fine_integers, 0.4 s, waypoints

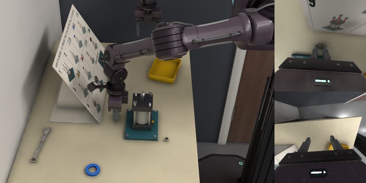R 435 -327 947, 0 0 -100, -100 0 0, 69. L 537 128 866, 0 0 -100, 0 -100 0, 15. Base. Camera 424 1305 1995, 2 -76 -65, -100 -4 2
43489,-32722,94670,-22218,22147,-16,6948,53727,12817,86634,31400,26,75,1472,0,0,0

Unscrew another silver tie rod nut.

43520,-32673,94651,-22226,22151,-8,6948,53769,12876,86463,31420,40,69,2708,36,46,4
